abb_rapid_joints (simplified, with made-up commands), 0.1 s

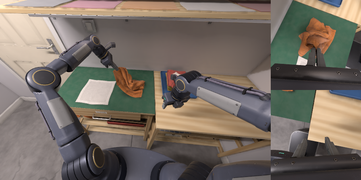R joints -41 7 -17 115 -20 58 13, 376 -125 982, 16 6 -98, 34 -94 0, 50. L joints 28 44 47 57 -24 79 -63, 614 232 1015, 17 -47 -87, -94 -34 0, 3. Torso joints 447. Base. Head 9 49. Camera 50 12 1458, 65 10 -75, 15 -99 0
T_ROB_R: MoveAbsJ [-40.6,7.2,-17.0,114.9,-20.0,57.6,13.1], v10, fine, tool0;
T_ROB_R: g_MoveTo 50.0;
T_ROB_L: MoveAbsJ [27.8,43.5,47.0,57.1,-23.7,78.7,-62.9], v10, fine, tool0;
T_ROB_L: g_MoveTo 2.6;
Set_torso [446.7];
Set_base [0.0,0.0,0.0];
Set_head [8.7,48.7];

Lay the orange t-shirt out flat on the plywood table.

T_ROB_R: MoveAbsJ [-41.4,7.9,-16.6,114.7,-20.9,56.9,14.8], v40, fine, tool0;
T_ROB_L: g_MoveTo 0.0;
Set_head [8.8,48.7];
